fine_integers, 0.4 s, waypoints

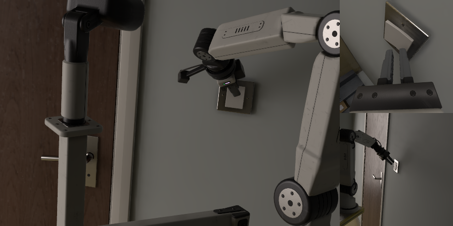R 466 -110 1270, 27 -72 -64, 72 -29 63, 10. Camera -530 783 1603, 78 -55 -29, -56 -83 8
46575,-10990,127017,20119,10596,-1351,1013

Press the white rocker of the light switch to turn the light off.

44517,-3392,131097,20089,10620,-1365,6772
